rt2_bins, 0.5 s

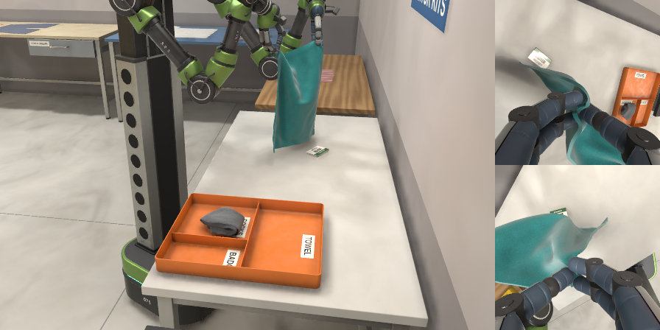R 463 65 433, 5 27 -96, -19 -94 -28, 0, tips 0 -12 143, 12 -1 145, -12 2 146. L 521 263 434, 28 -30 -91, 49 -77 41, 0, tips 0 9 144, 12 -3 146, -12 -3 146. Base. Camera 1372 -1285 762, -55 72 -43, 80 61 0

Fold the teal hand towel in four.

0 142 35 132 142 124 84 255 128 128 128 128 128 128 128 128 128 160 29 132 155 134 111 255 128 128 128 128 128 128 128 128 128 128 128 128
